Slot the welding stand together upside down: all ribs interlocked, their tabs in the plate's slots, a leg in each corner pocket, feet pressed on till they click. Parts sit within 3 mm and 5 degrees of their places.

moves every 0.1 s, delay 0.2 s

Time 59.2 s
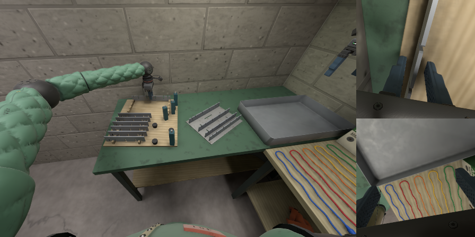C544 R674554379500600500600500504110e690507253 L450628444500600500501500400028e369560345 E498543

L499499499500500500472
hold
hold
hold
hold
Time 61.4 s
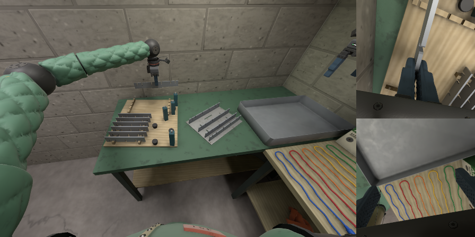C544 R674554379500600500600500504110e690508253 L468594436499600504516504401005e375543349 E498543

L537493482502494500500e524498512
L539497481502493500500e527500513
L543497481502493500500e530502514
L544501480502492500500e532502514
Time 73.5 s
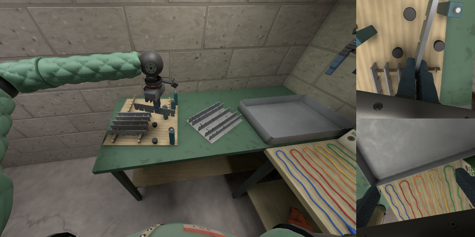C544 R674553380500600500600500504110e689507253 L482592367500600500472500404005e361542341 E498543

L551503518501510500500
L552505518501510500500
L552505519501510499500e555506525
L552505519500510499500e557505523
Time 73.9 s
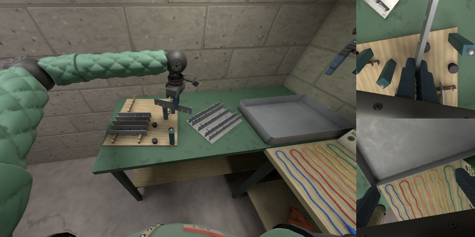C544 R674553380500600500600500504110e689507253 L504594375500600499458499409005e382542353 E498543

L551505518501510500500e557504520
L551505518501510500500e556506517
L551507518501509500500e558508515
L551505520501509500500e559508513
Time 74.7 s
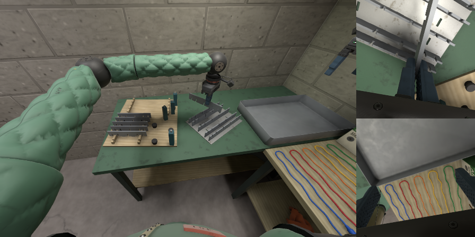C544 R673553379500600500600500504110e689507253 L545601390500600499436499423005e420545365 E498543

L550512519500507500500e563511500
L550514519500507499500e563511498
L545514517501506499500e559512495
L540517515502505500500e556514493
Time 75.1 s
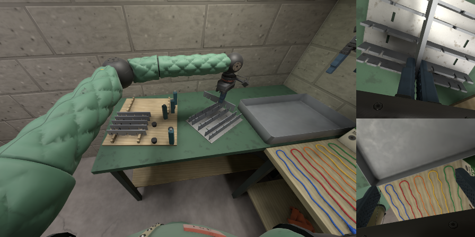C544 R673553379500600500600500504110e688506253 L569606399500600498427499432005e449548366 E498543

L530517512501504500500e545514492
L522517508501503500500e536514493
L510512505501502499500e522512495
L504511502e516513496
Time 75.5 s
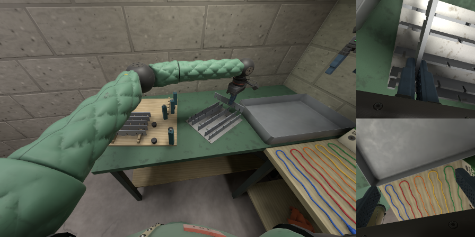C544 R673554379500600500600500504110e688506253 L584615405500600499422499438005e464553364 E498543

L499502502e511506497
L498501499e512504498
Le510502498
hold
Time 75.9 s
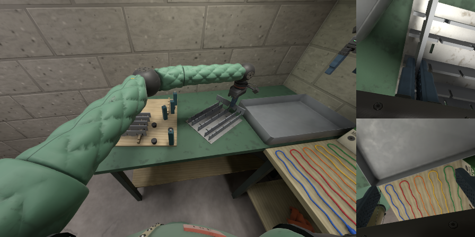C544 R673553379500600500600500504110e688506253 L587618406501600499421500439005e466555364 E498543

hold
hold
L499502499
L499506499
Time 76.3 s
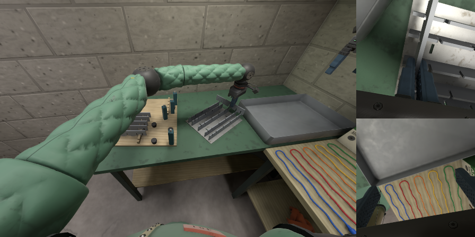C544 R673553379500600500600500504110e688506253 L586618406500600499421500439005e466554364 E498543

L499508499
L499507499
L499507499
L499509499
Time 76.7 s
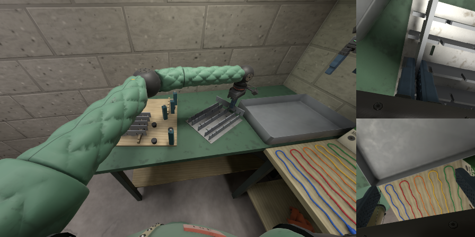C544 R673553379500600500600500504110e688506253 L586621407500600499421500439005e466556364 E498543

L499511499
L499512499
L499511499
L499512499
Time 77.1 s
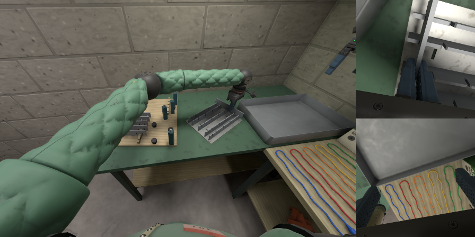C544 R673553379500600500600500504110e688506253 L587625407501600499421500439005e467559364 E498543

L500512500
L500504499
hold
L499499499
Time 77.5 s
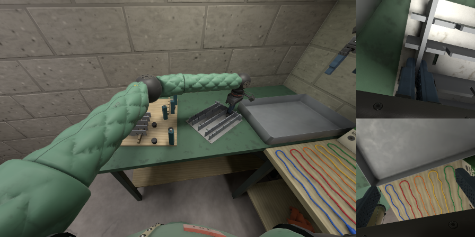C544 R673553379500600500600500504110e688506253 L586631407500600499421500439005e467562363 E498543

hold
hold
L500500499500500500523
hold
hold
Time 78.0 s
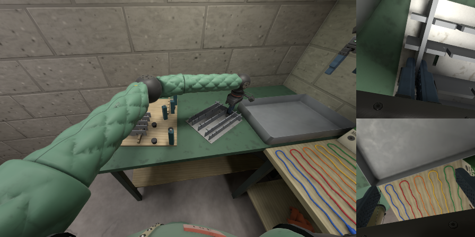C544 R673553379500600500600500504110e688506253 L586631407500600500421500439009e467562363 E498543

L499497499
L498492499
L498483499
L498476498e507490499
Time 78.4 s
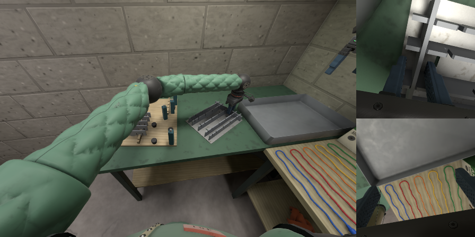C544 R673553379500600500600500504110e688506253 L586631407500600500421500439028e467562363 E498543

L496473497500499500500e506487500
L490474496500498500500
L483476495500497500500
L476479493500497500500
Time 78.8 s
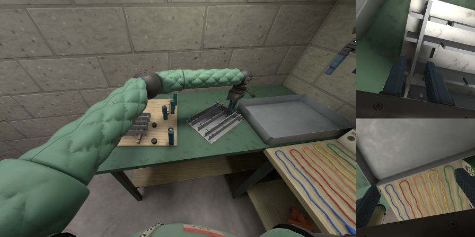C544 R673553379500600500600500504110e688506253 L585621406500600500422500438028e464556364 E498543

L470481490500496500500
L462485487500494500500e466496504
L456487485500493500500e462494504
L450489484500492500500
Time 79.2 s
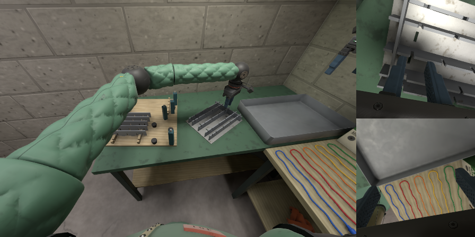C544 R673553379500600500600500504110e688506253 L573614402500600500426500433028e451553366 E498543

L447491483499492500500
L445493483499491500500
L444496483499490501500e450501496
L445497482500490501500e451500494
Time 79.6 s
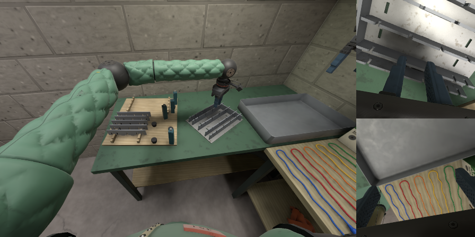C544 R673551379500600500600500504110e688506253 L555610397501600500433501426028e435550366 E498543

L445497482500489500500e453499493
L445500482499489500500e452503490
L445500483499489500500e452502488
L446499483499489501500
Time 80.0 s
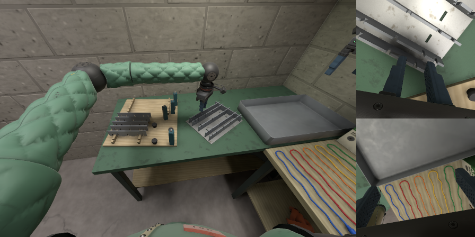C544 R673553379500600500600500504110e689506253 L533610389501600501445501417028e412550364 E498543

L444501482500489501500
L445501482500489500500
L446501483499489500500
L445501483499489500500e454501477
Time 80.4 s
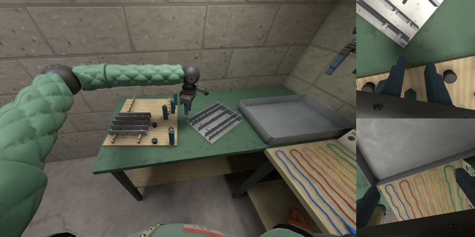C544 R674553379500600500600500504110e689507253 L509611381500600501460501408028e385550355 E498543

L445501483500489501500
L445501483500489501500
L445502482499489500500
L445501482499490500500
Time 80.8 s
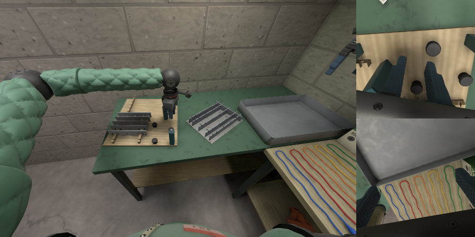C544 R674553380500600500600500504110e689507253 L490612375500600501473501404028e369550346 E498543

L445501482500490500500e456500464
L445502483500491500500
L446502483500492500500
L448502484500492501500
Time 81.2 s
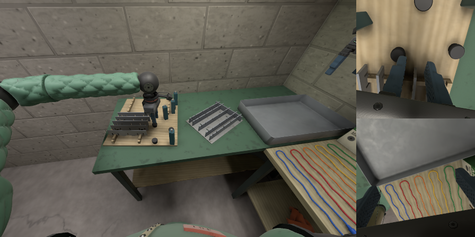C544 R674552380500600500600500504110e689507253 L465613367501600500489500401028e345551327 E498543

L450502484500493501500e468501461
L458502486500495500500e472500464
L466502489500496500500e479500471
L474503491
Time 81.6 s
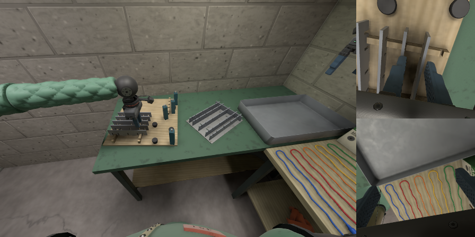C544 R674553380500600500600500504110e690507254 L447614362500600500498500400028e333552313 E498543

L484503494
L490502497
hold
L498500499
